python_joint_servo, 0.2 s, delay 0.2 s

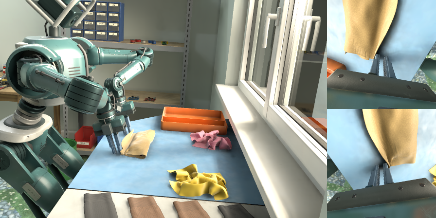R joints 89 44 -112 142 53 -80 16, 315 -143 758, 30 0 -95, 95 -3 30, 12. L joints 92 24 -112 134 60 -81 25, 314 65 759, 31 0 -95, -95 2 -31, 12. Torso joints 268. Base. Camera 541 -1229 1242, -6 96 -28, 100 7 6
right.servo_j([1.558, 0.773, -1.963, 2.483, 0.933, -1.401, 0.276])
right.gripper.move(0.012)
left.servo_j([1.609, 0.415, -1.957, 2.347, 1.040, -1.414, 0.436])
left.gripper.move(0.012)
torso.move(0.268)
base.move(0.000, 0.000, 0.000)

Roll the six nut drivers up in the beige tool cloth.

right.servo_j([1.561, 0.776, -1.942, 2.475, 1.043, -1.387, 0.243])
left.servo_j([1.601, 0.427, -1.929, 2.339, 1.136, -1.391, 0.396])
